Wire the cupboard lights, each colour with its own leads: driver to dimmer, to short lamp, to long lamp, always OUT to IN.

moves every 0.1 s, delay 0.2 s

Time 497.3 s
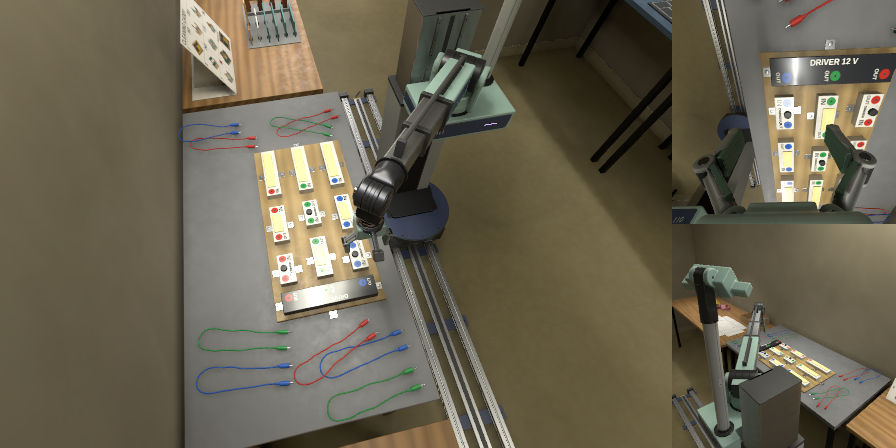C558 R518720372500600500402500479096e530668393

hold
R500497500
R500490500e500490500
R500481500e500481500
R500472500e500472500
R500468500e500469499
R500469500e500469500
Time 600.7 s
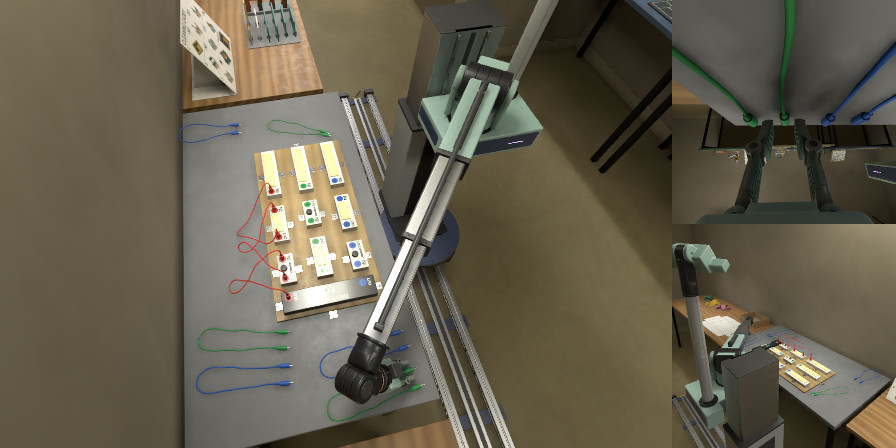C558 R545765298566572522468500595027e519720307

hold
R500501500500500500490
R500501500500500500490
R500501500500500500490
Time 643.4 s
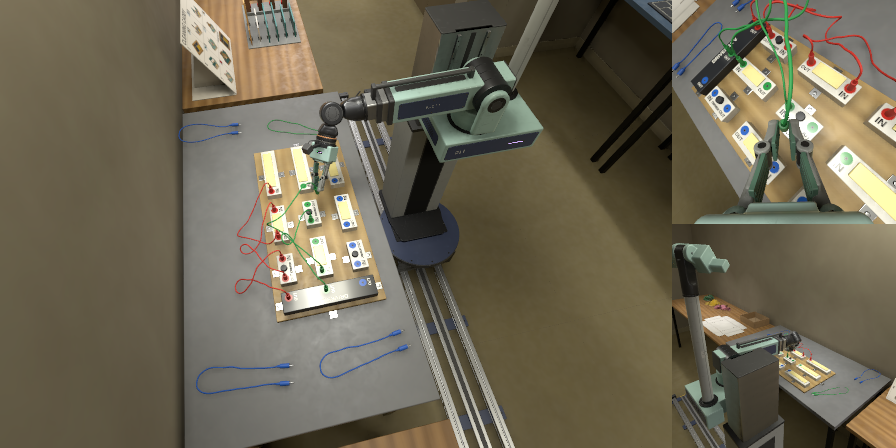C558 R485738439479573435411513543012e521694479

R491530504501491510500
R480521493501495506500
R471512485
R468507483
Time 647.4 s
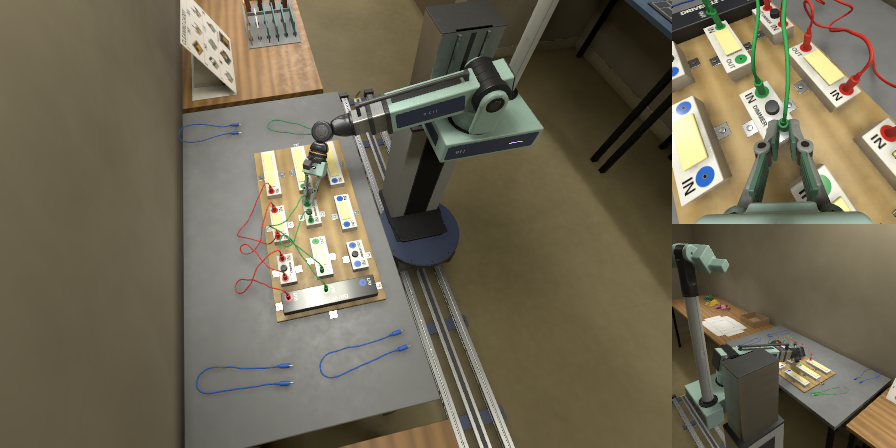C558 R475756438477569431405500532012e512711480

R500498500
hold
R500498500
hold
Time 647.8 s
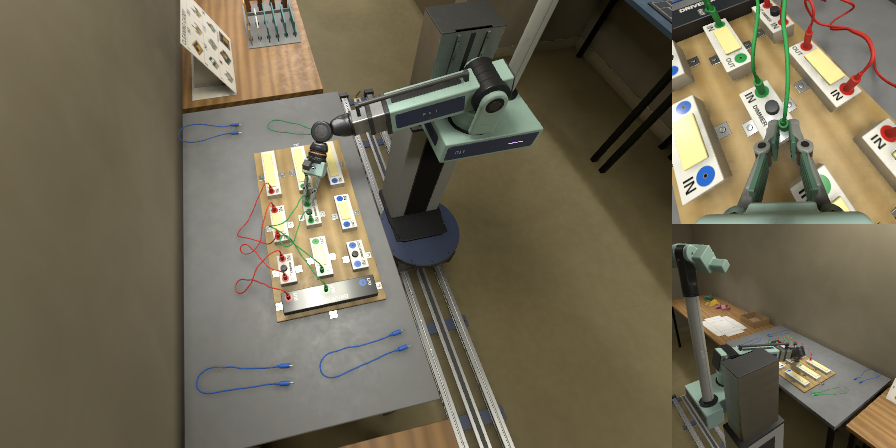C558 R475756438477570433405500531012e512710479

R500498500
hold
R500500500500500500500
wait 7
R500500500500500500510
R500500500500500500508
hold
hold
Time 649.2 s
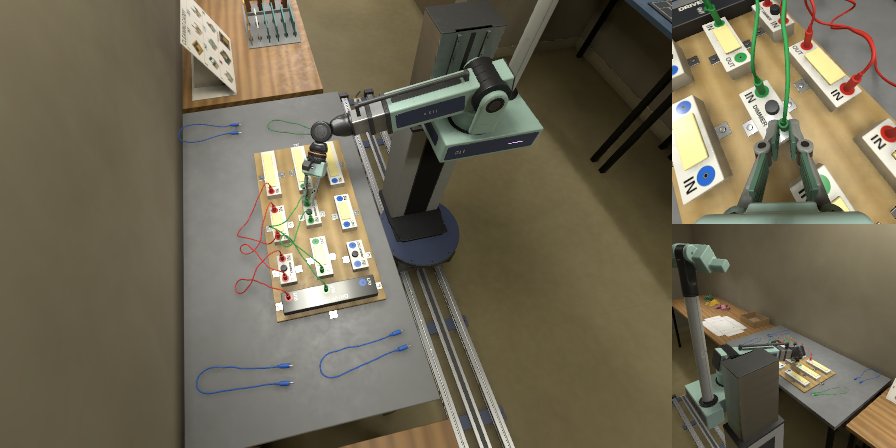C558 R475756438478571433405500531012e512710479

hold
R501495504
R503487509499500500500
R505482517501502498500
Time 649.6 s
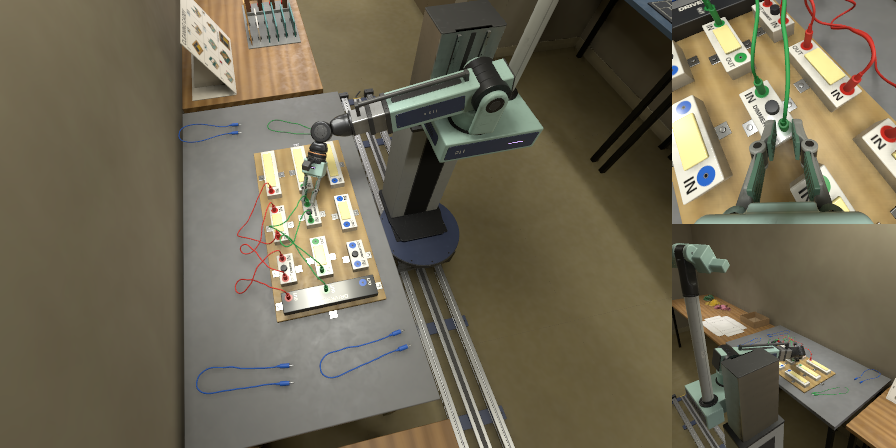C558 R475756438478571433405500531020e512710479

R506481523504506494500
R506485529507510489500
R506488535509513486529
R506492540511515483500
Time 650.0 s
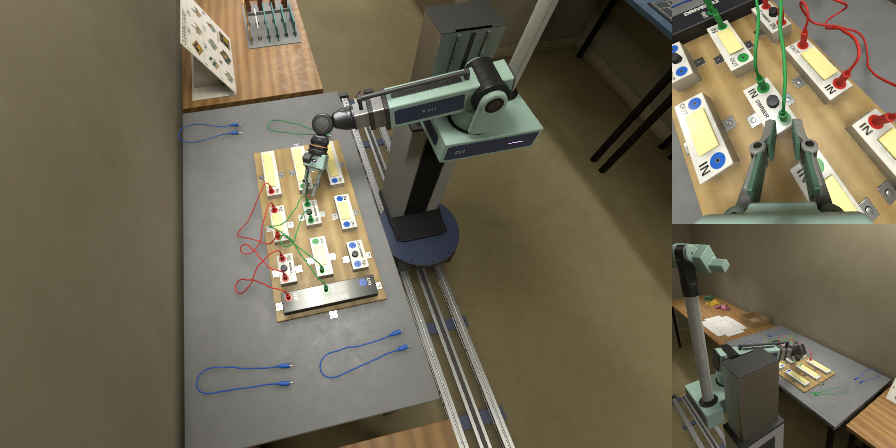C558 R477750445479575437407505538020e513704483

R506494542512517483500
R506496543512517482500
R505497544512517482500
R505498545512517482500
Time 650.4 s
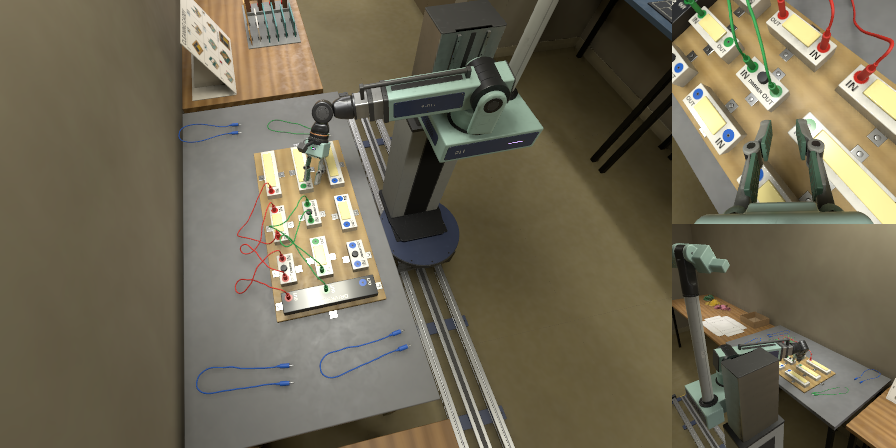C558 R479748458484585450418516554049e513697487

R505499545512517482500
R505500545512517482500
R505501544512517482500
R505501544513516482500
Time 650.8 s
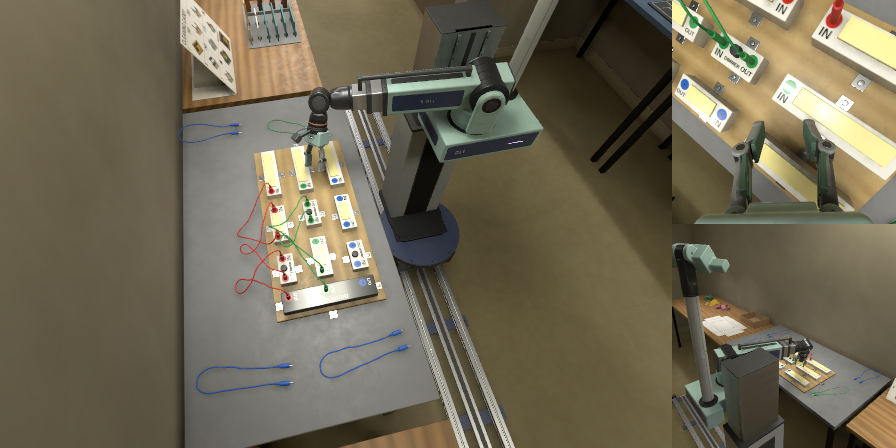C558 R481748470492592461431523569049e510693492

R505501544513516482500
R505502544513516482500
R505503545512517482500
R505504544512517482500
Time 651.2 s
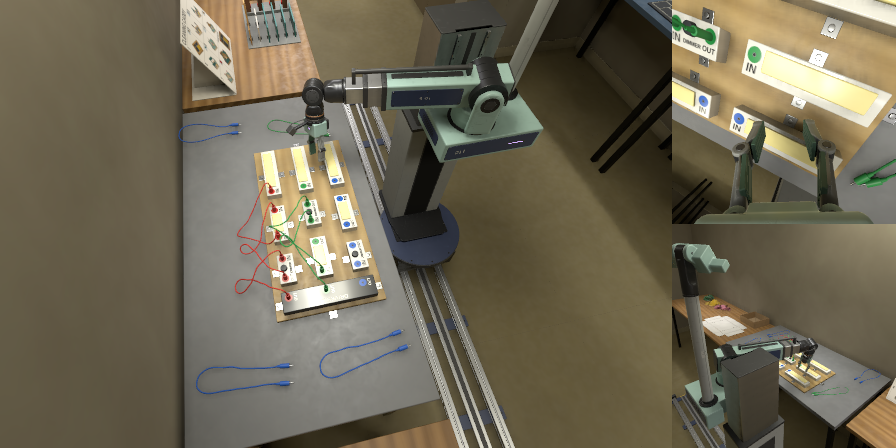C558 R482748484505596474449525582049e505692498

R504504545512517482500
R504504544512517482500
R504504545512517482500
R504505545512516482500
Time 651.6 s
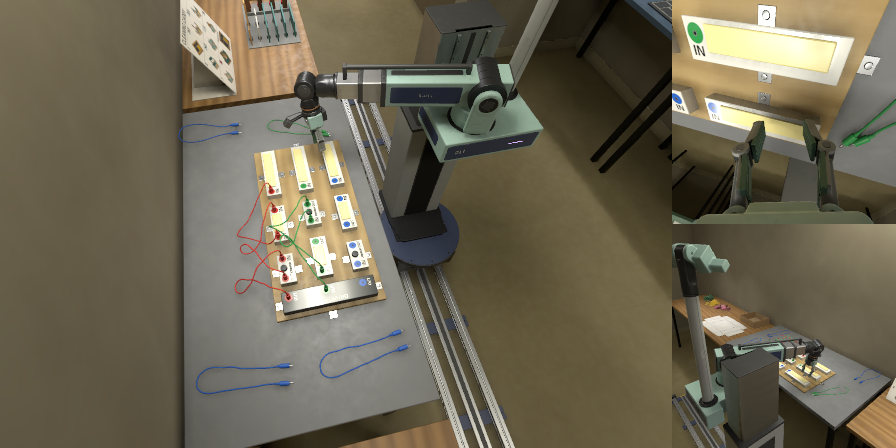C558 R484749498520597483470522593049e498693505

R504506545513516482500
R504507544513516482500
R504508544513516482500
R504510541512516483500
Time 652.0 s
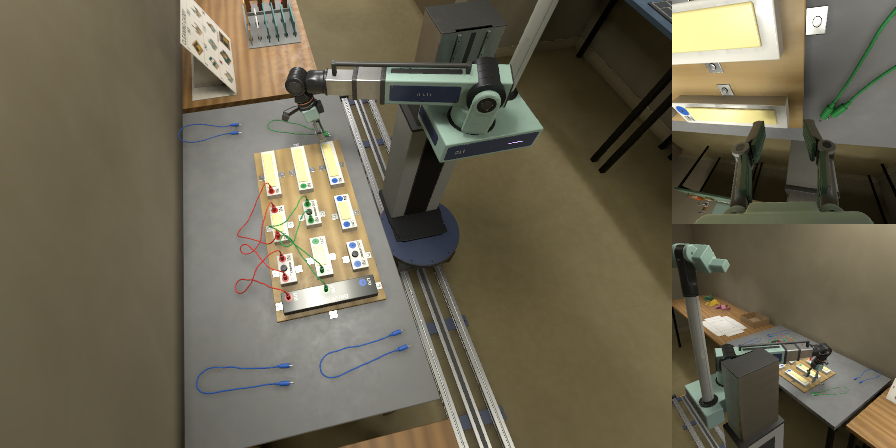C558 R485751512536593491491514599049e490696513

R504512537510514484500
R503510528508511488500
hold
hold
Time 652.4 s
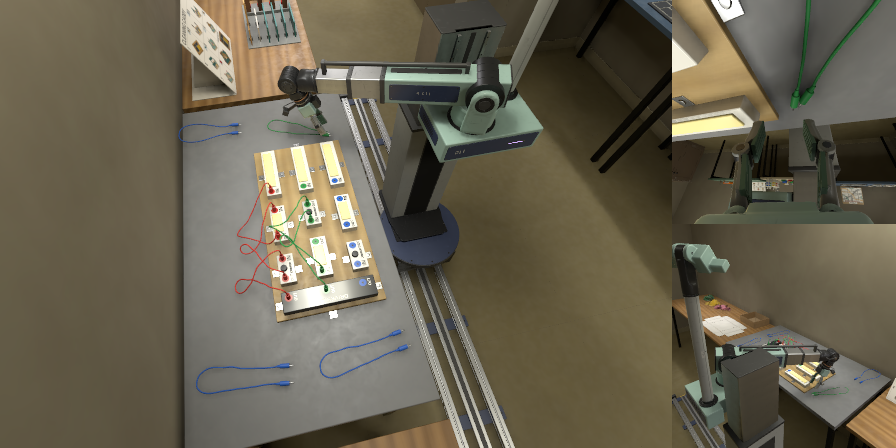C558 R487754524550586494508503600049e482702522

R500501502
hold
hold
R492507498500501499487
R483514495500502498500
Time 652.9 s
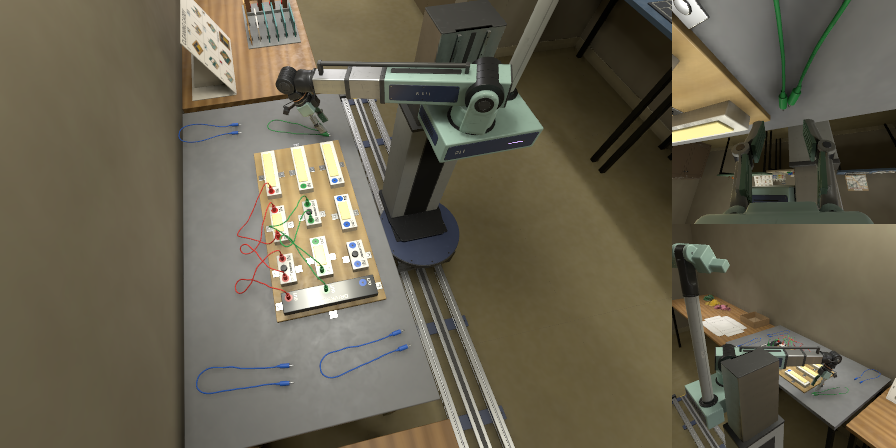C558 R487755526553585494511500599049e481703523

R476520494500502497500
R474522493500502497500
R481522495
R489520497
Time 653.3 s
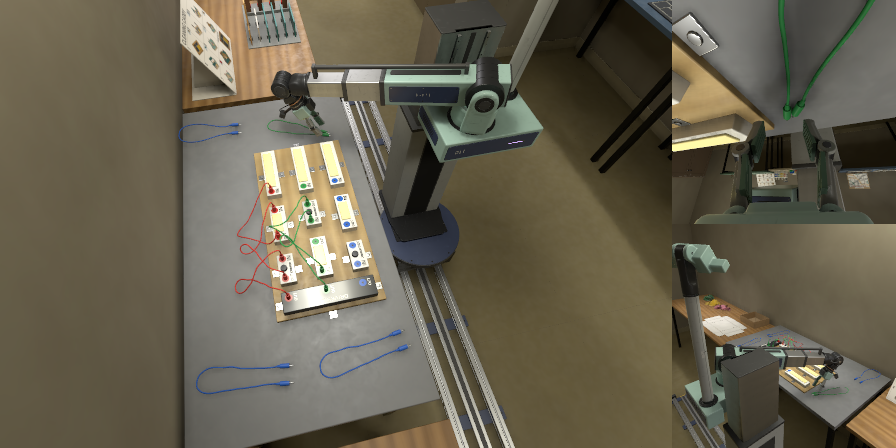C558 R481760524555583493512500599048e474708523

R496516499
R499511501
R501507507
R502503513
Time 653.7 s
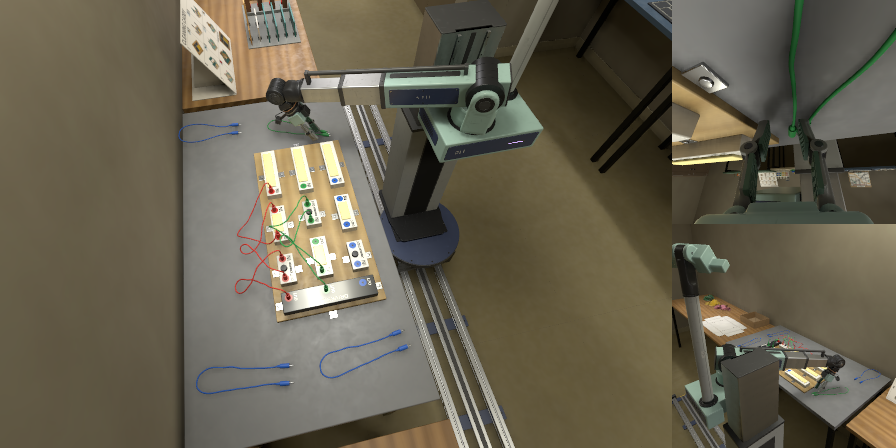C558 R478765524556583493513500599036e471713523

R502501514
R502500512
R500495504
R502489497
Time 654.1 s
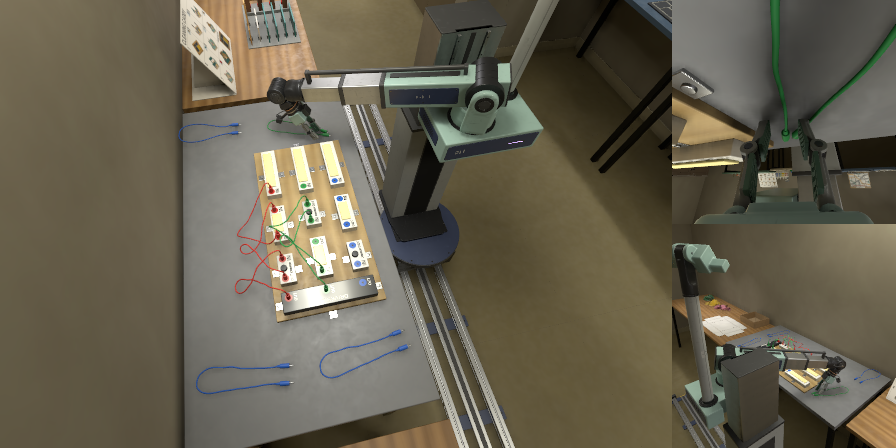C558 R479766527555583493513500599036e471714526

R515485494
R528484494
R528489496
hold
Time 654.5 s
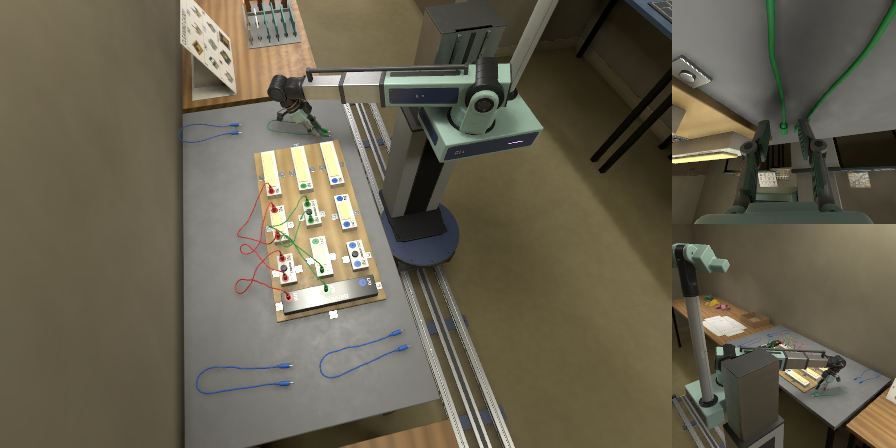C558 R482762526556583493513500599036e475711525

hold
R502499500
hold
hold
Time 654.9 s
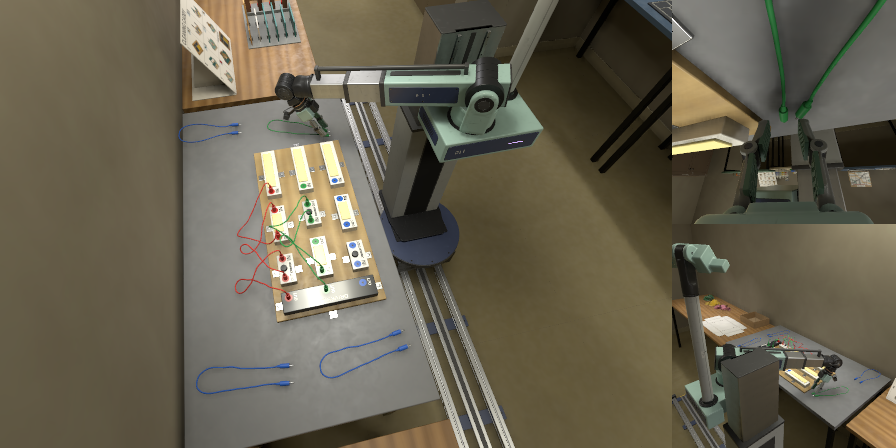C558 R487761526555583493513500599036e479709524

R500503499499501499486
R500506498499501498500
R500511498499500497500
R500514498500500497500
R500514499
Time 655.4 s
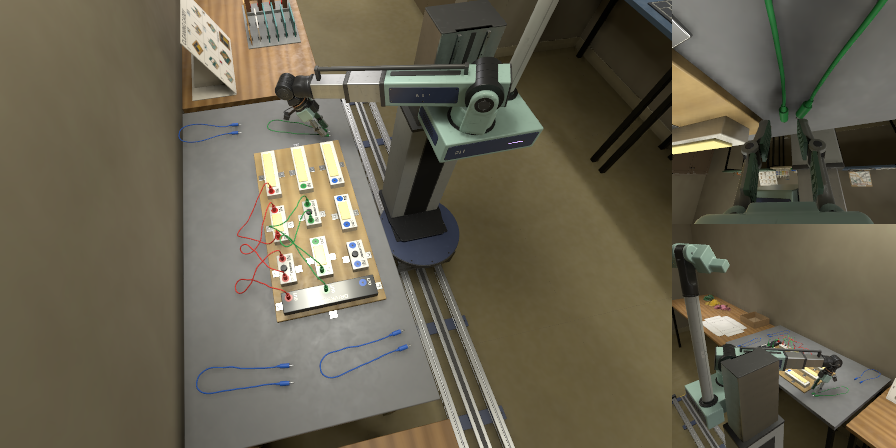C558 R487762525556582492514500599022e479711524

R500511500
R499507500500500499500
hold
hold
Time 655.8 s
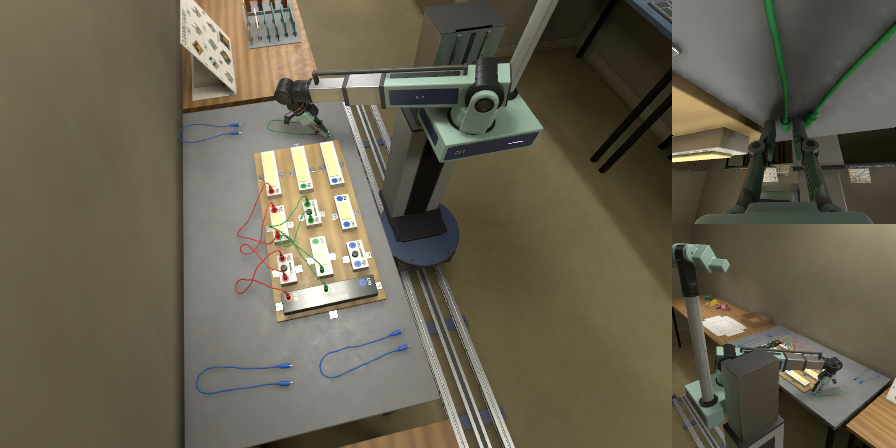C558 R487766525558581492514500599022e478715524

R500501500500500500490
R500501500500500500490
R500501500500500500490
R500501500500500500487
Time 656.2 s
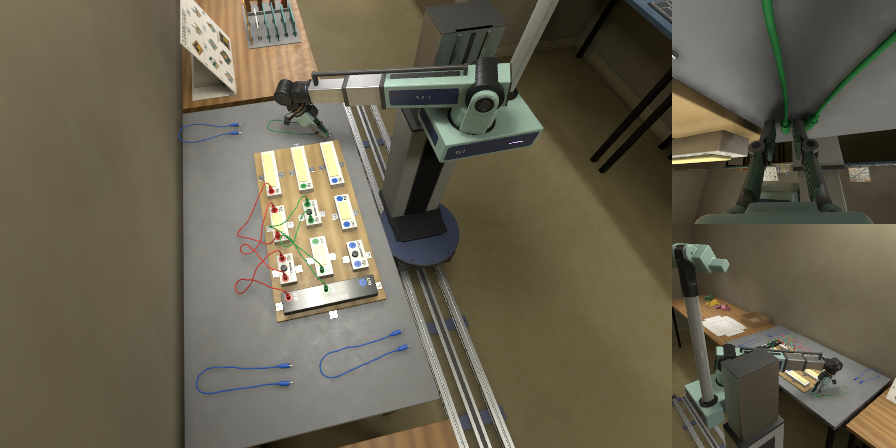C558 R487766525559580492514500599019e477715524

hold
hold
hold
hold
hold
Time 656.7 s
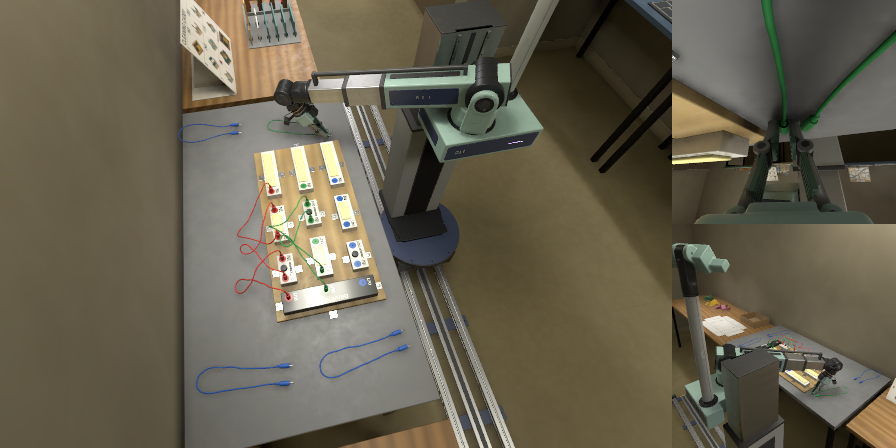C558 R487766525559580492514500599013e477715524

hold
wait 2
R500491498502502505500
R500480495505504510500
R501468487508507515500
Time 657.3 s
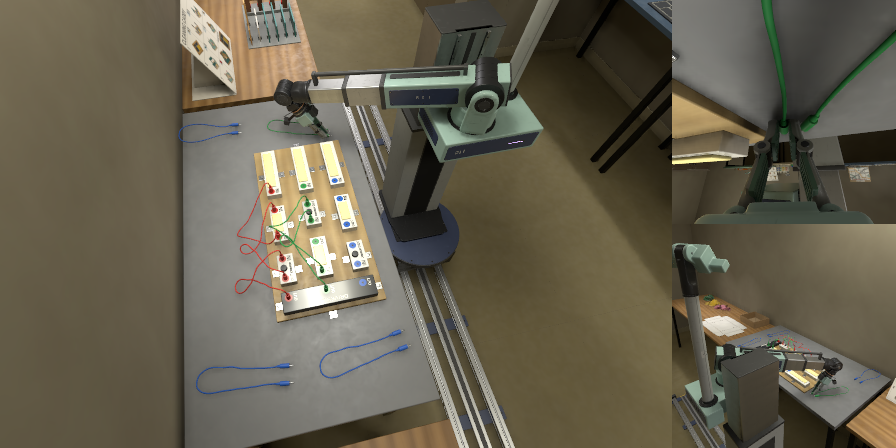C558 R487766525558581492514500599012e477715524

R501462480511509519500
R501462472512510521500
R500464466512510522500
R500467461512510522500
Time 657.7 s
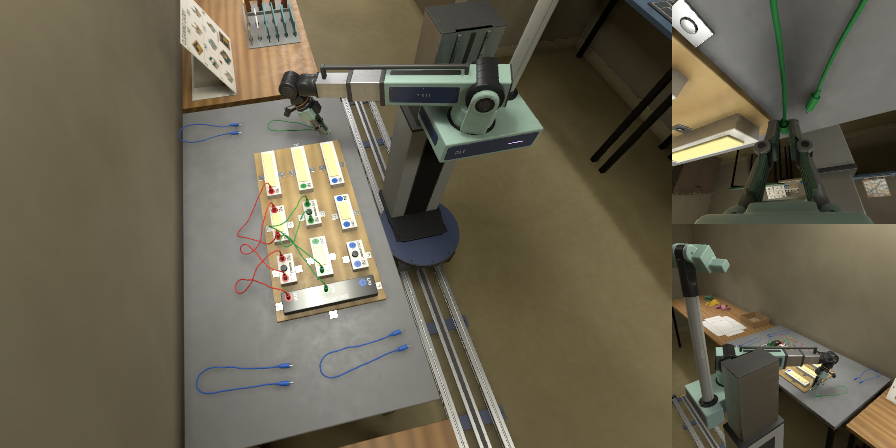C558 R487754519540592498524492597012e487701517

R499471458512510522500
R499474456512510522500
R499477454512510522500
R499480453512510522500
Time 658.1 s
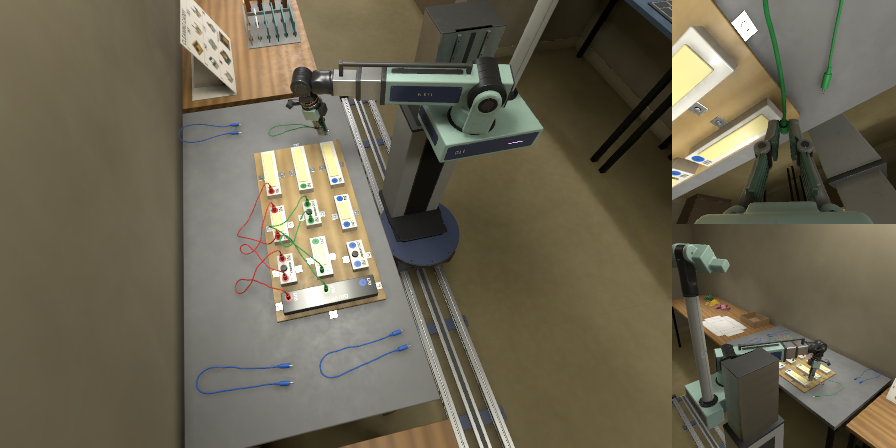C558 R486745506518598508537485592012e500689501

R499482452512510522500
R499485451512510522500
R499487450512510522500
R499490450512510522500
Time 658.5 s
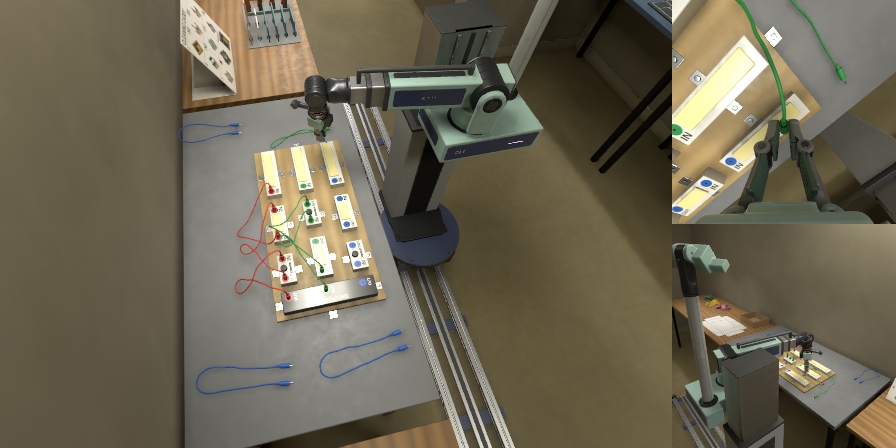C558 R486740493499598520549483586012e511684483

R499492449512510522500
R499494449511510522500
R499497448511510523500
R498501448512510523500
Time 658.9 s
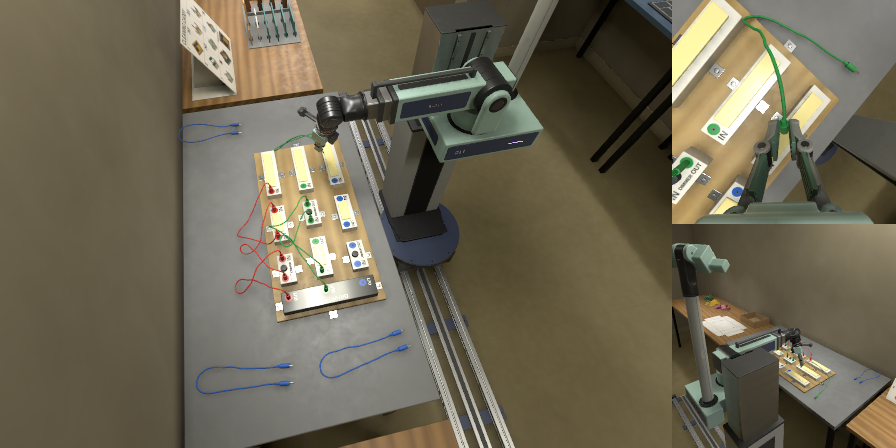C558 R485737477480592534562485577012e521685464

R498506449512510522500
R498514451512510522500
R498521456511510522500
R499527465510509520500
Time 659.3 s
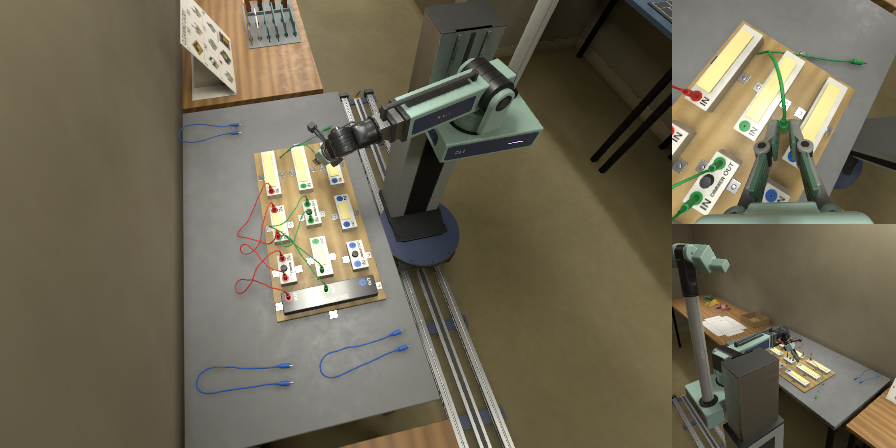C558 R484738461464579549573491568012e527691445

R498529476509508517500
R488525488506505512500
R477519496
R467512500
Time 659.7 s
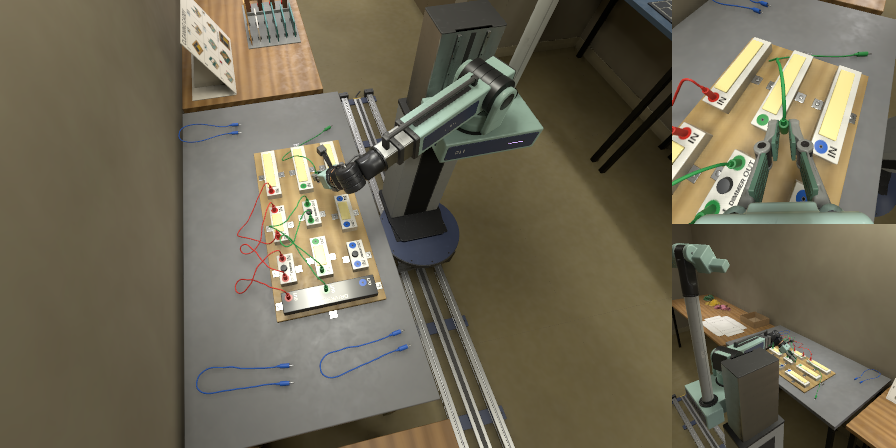C558 R483746452454565561579499561012e529705432

R464507502
R472503502
hold
R493500501500500500500
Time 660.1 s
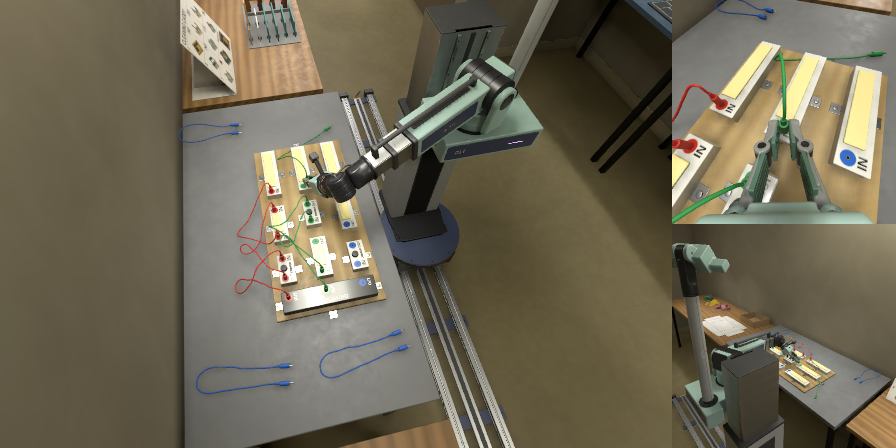C558 R473750452454563562580500560012e520708431

hold
hold
R500500500
hold
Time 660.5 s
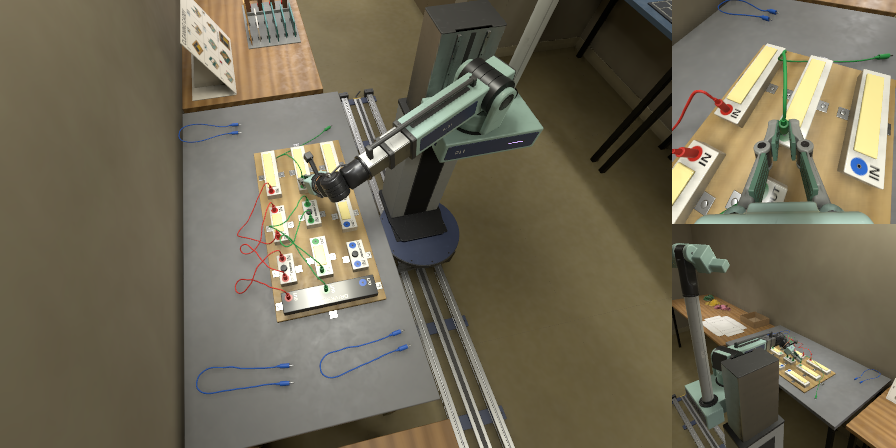C558 R471750453454563562580500560012e518708431

R500503500
R500506500
R500507500
R500507500
R500506500
R500506500
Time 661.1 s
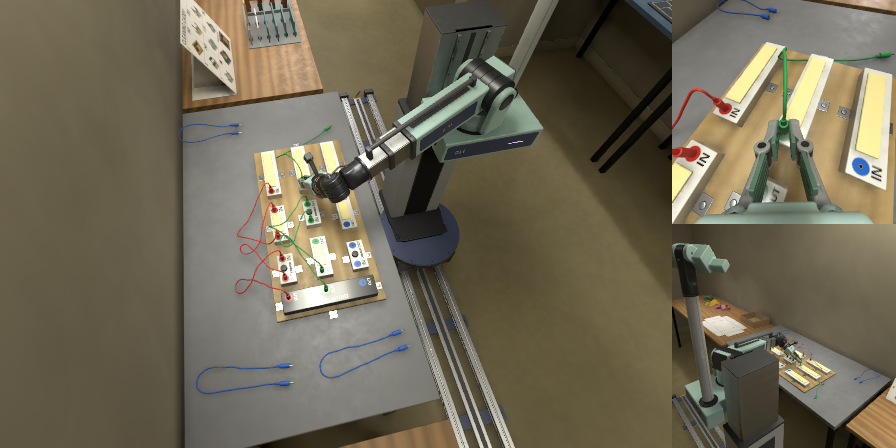C558 R471751453454563562580500560012e518710431

hold
hold
hold
R500504500
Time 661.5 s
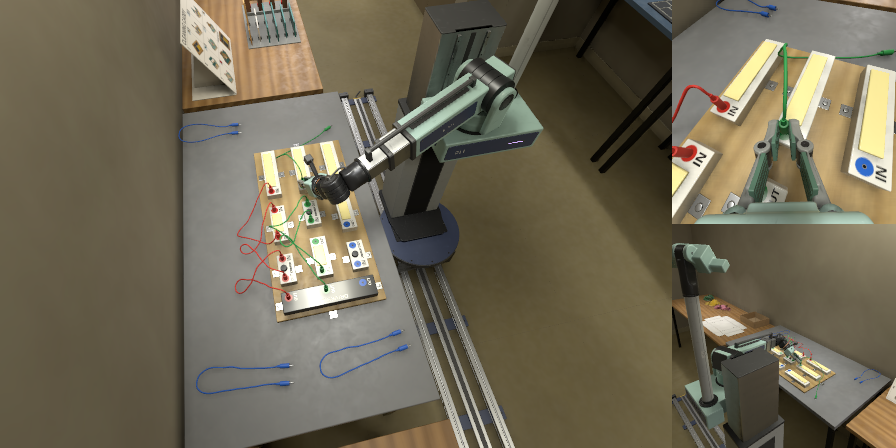C558 R471753453453563562580500560012e518711430

R500507500
R500510500
R500512500
R500512500
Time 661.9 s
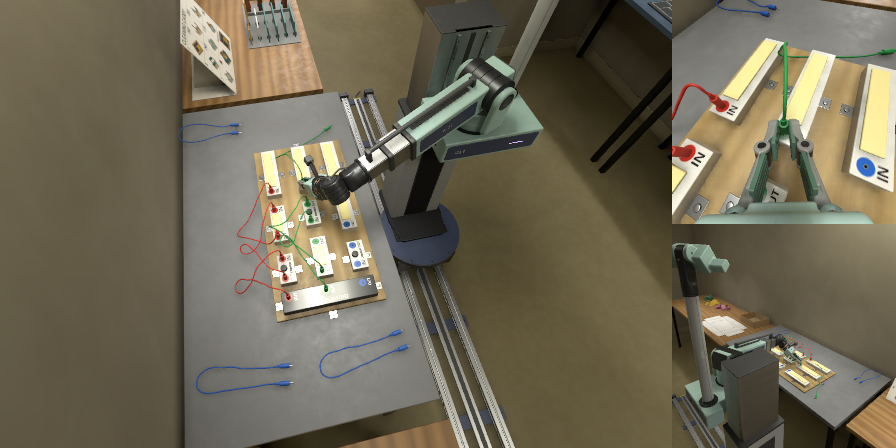C558 R471754453453563562580500560012e518712430

R500513500
R500514501
R499512501
hold
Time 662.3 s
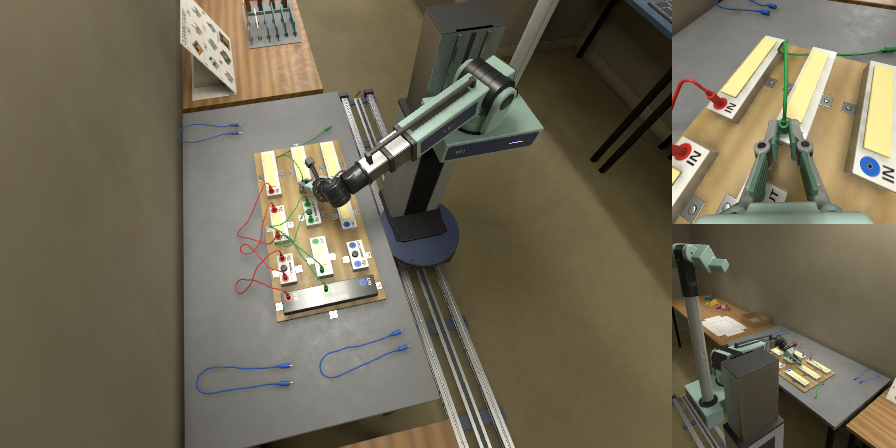C558 R471755452453562563580500560012e519714430

R499510501499501498500
hold
hold
hold
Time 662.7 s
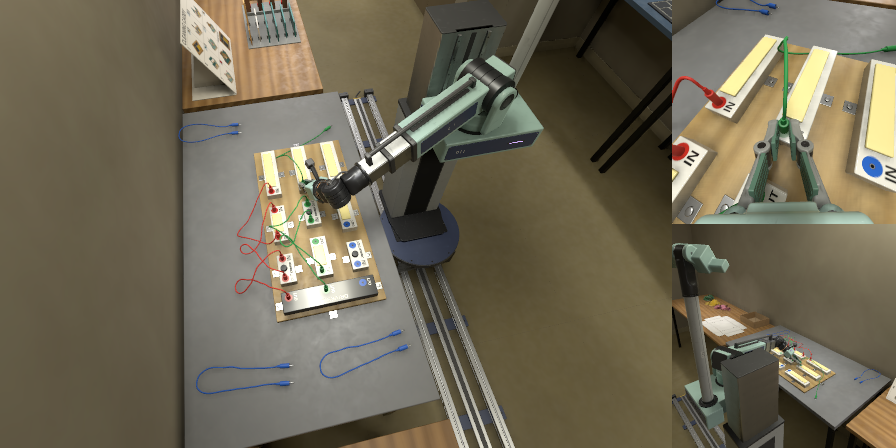C558 R471756452453561563580500560012e518715430

R499503501
R499499501
hold
R499498501
hold
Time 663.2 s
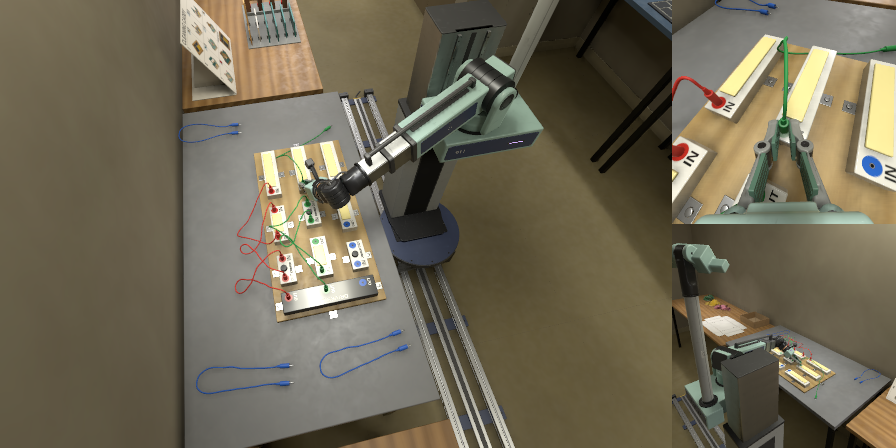C558 R471756452454562563580500560012e518714430

hold
R500500500
hold
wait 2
R500500500500500500510
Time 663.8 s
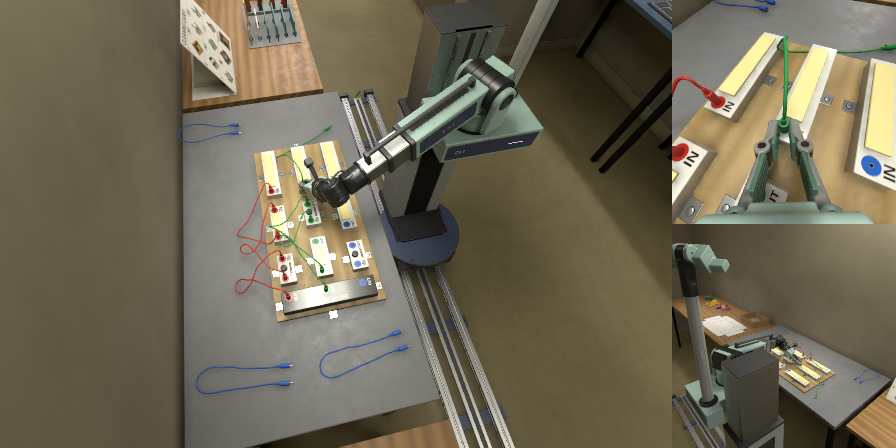C558 R471756452454563562580500560012e518714430

R500500500500500500508
hold
hold
hold
R503494496
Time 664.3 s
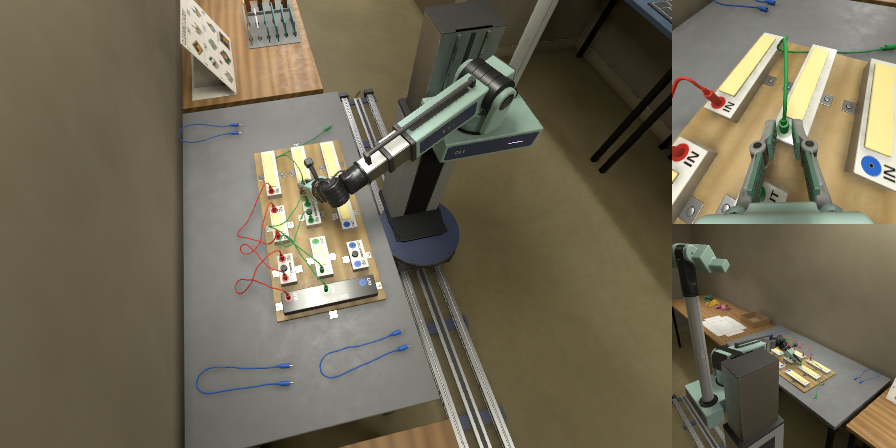C558 R471756452454563562580500560020e518714430

R507487491
R508479490500498498500
R507474493499495494500
R505466498499492489500
R504458502499489484529
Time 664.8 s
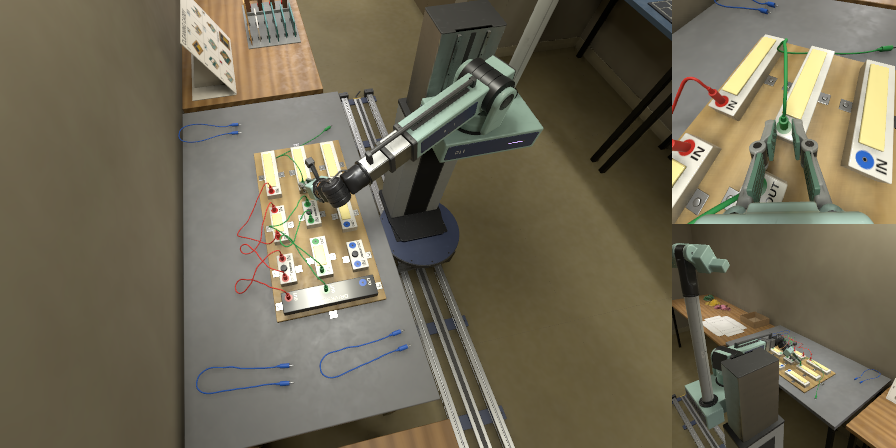C558 R473752450454564562580499560020e520709429

R504451507499487480500
R505448511498485478500
R506449518498485478500
R507451524498484478500
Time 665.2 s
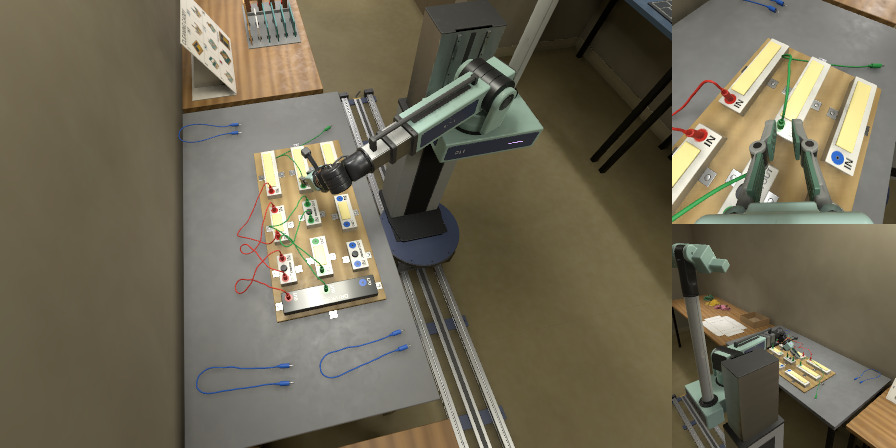C558 R474739451459572556571487569028e519693433

R508456531498484478500
R508461537498484478500
R509468543499485478500
R509474547499485478500
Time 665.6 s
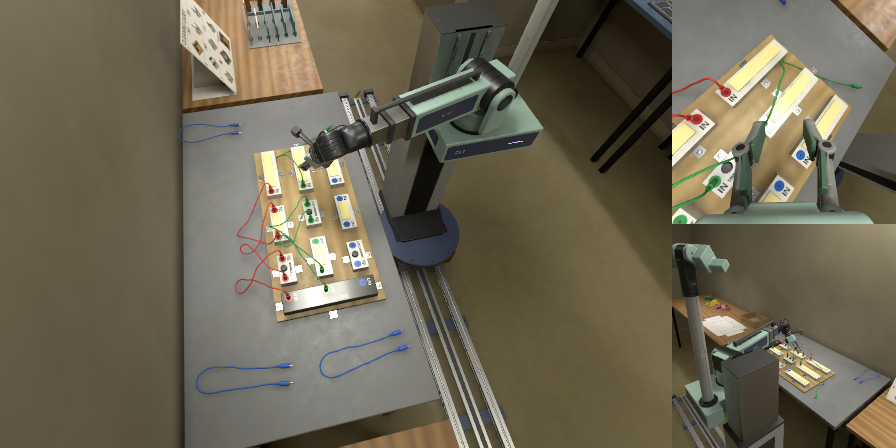C558 R477722460471584546551473582049e516677444

R509481550499485478500
R509486552499485478500
R509492554499484477500
R509497554498484477500
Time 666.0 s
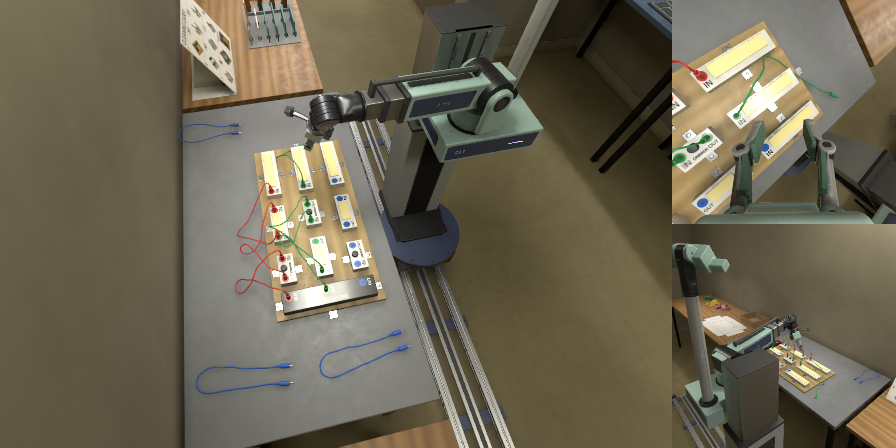C558 R480716473482589541533466588049e513668459

R508503554498485477500
R508506554498485478500
R508511553499485478500
R508514552499485478500
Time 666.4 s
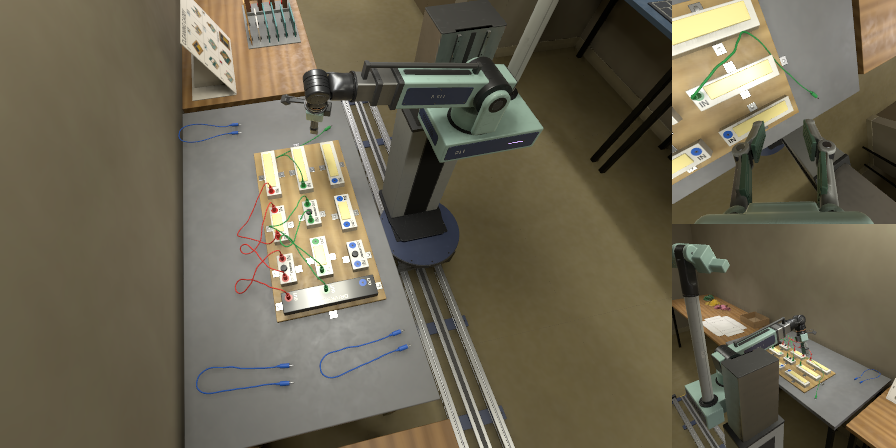C558 R483715492500593537506463593049e507667475

R507519551499485478500
R507522550498485478500
R506526548498484477500
R506529546498484477500
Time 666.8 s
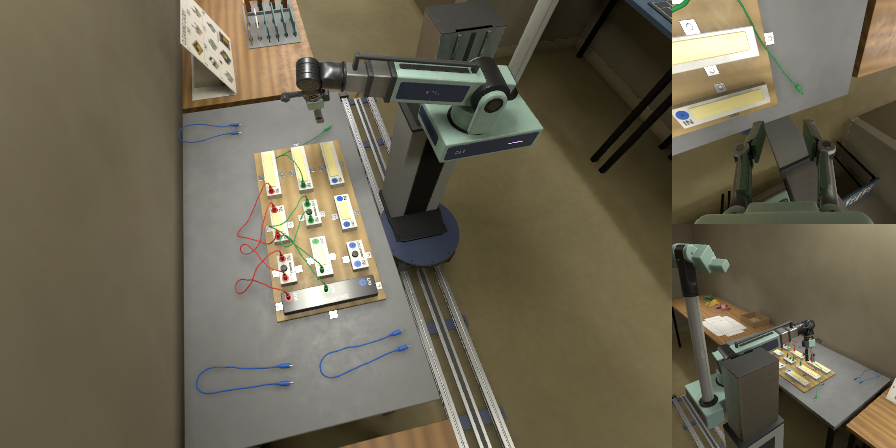C558 R485720506514592536485466593049e501671488

R505533543499484477500
R505536540499485478500
R505541536499485478500
R504544532498485478500
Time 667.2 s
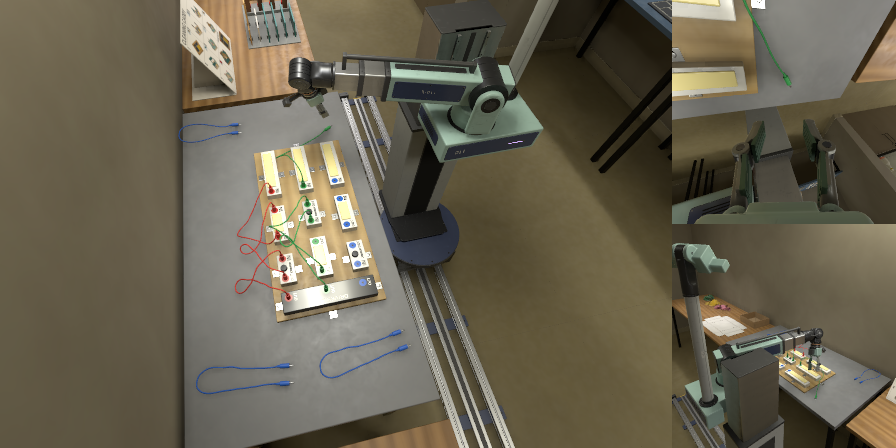C558 R488730522532587538459476588049e494682499

R503547526498485478500
R502550520498485478500
R502546514499487481500
R501539508499489484500
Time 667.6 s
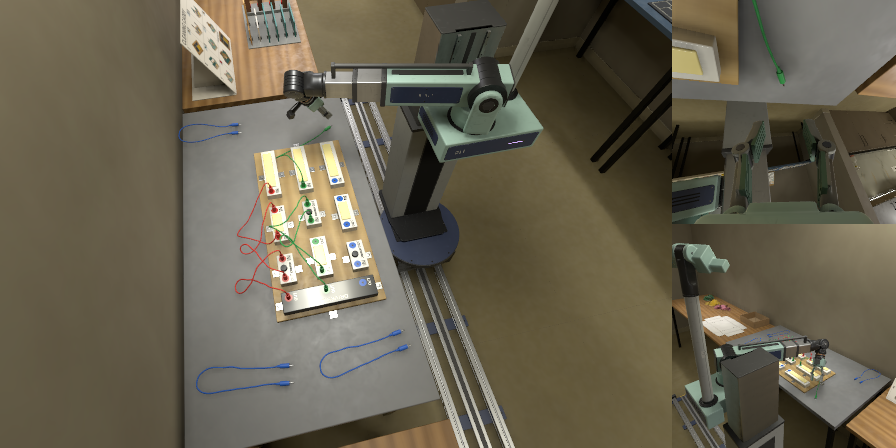C558 R489743530544580542443488582049e488698504

R501526504499493489500
hold
hold
R500502500500499500500
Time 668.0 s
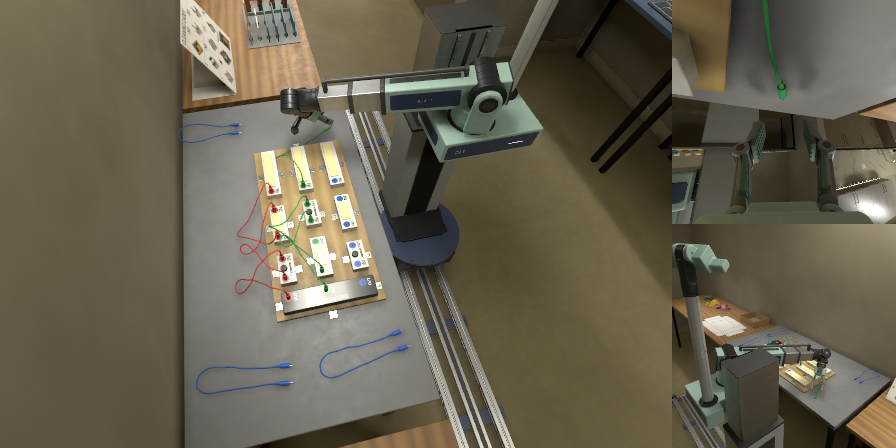C558 R489754533552572546433500575049e484709504

hold
R500500500
R500501500500500500478
R500511500
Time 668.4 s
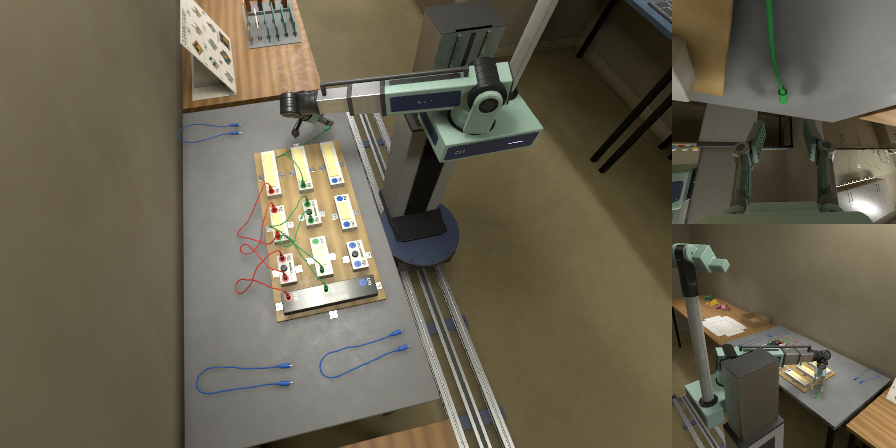C558 R489755533552572547433500574049e484710504

R500524500500499500500
R500530500
R500528500
R500521500
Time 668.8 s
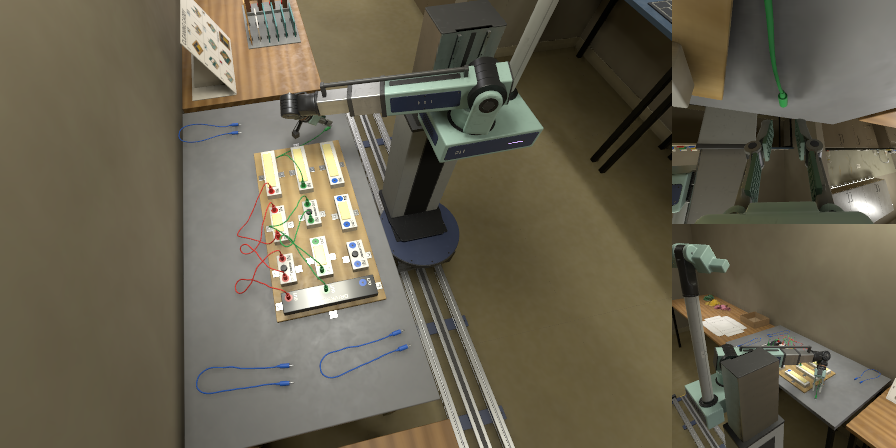C558 R489759533552572547432500574027e484714504

R500514500
R500508499
hold
hold
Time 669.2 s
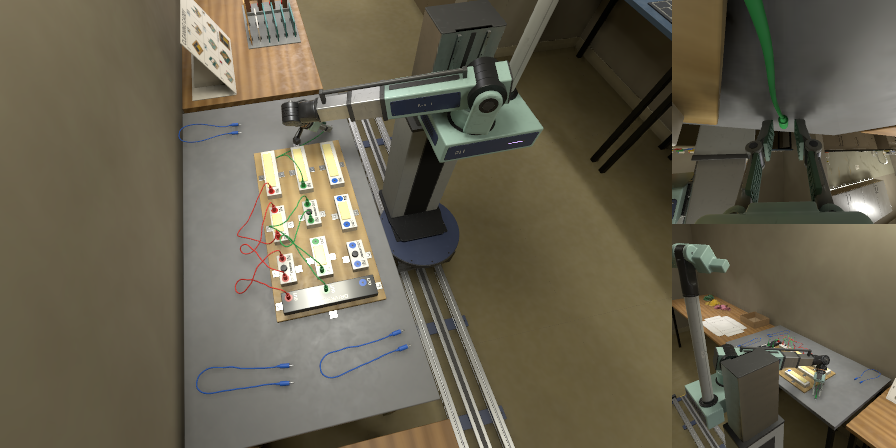C558 R489766533551572547432500573027e484719504

R500501500499500500473
hold
hold
hold
